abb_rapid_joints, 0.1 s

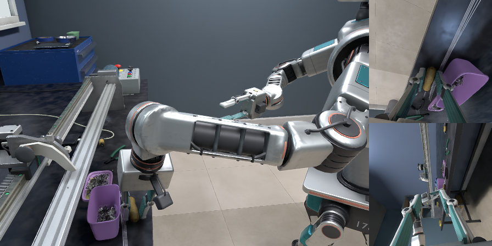R joints 81 -4 -95 95 -19 -36 2, 500 345 109, 37 93 1, 13 -5 -99, 46. L joints 30 75 10 59 -130 106 71, 521 811 25, 37 -13 -92, 66 73 16, 27. Torso joints 158. Camera 149 1218 468, 46 -80 -39, -87 -50 -2
T_ROB_R: MoveAbsJ [80.8,-3.6,-94.6,95.0,-18.6,-36.2,2.2], vmax, fine, tool0;
T_ROB_R: g_MoveTo 46.0;
T_ROB_L: MoveAbsJ [30.2,75.4,10.2,59.4,-129.9,105.9,71.4], vmax, fine, tool0;
T_ROB_L: g_MoveTo 26.8;
Set_torso [158.5];

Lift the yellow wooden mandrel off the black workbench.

T_ROB_R: MoveAbsJ [80.9,-3.7,-94.6,95.1,-18.3,-36.3,2.1], vmax, fine, tool0;
T_ROB_L: MoveAbsJ [30.3,75.3,10.1,59.3,-129.9,105.8,71.3], vmax, fine, tool0;
T_ROB_L: g_MoveTo 0.0;
